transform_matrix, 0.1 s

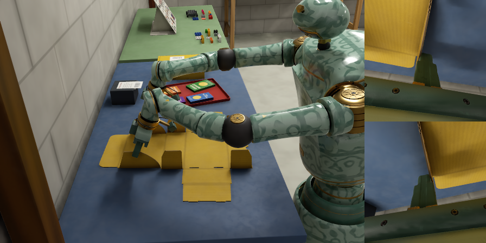R 746 -130 73, 39 0 -92, 2 100 0, 0. L 749 117 72, 39 -1 -92, 1 100 0, 0. Base. Camera 523 1128 768, 5 -87 -50, -100 -4 -5
right matrix: -0.920 0.018 0.391 0.746 0.018 1.000 -0.003 -0.130 -0.391 0.004 -0.921 0.073; gripper: 0.000
left matrix: -0.921 0.011 0.389 0.749 0.009 1.000 -0.007 0.117 -0.389 -0.003 -0.921 0.072; gripper: 0.000
base: 0.000 0.000 0.000

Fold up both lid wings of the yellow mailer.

right matrix: -0.921 -0.009 0.390 0.747 0.016 0.998 0.061 -0.098 -0.390 0.063 -0.919 0.058
left matrix: -0.922 0.040 0.386 0.749 0.013 0.997 -0.073 0.085 -0.388 -0.063 -0.919 0.056
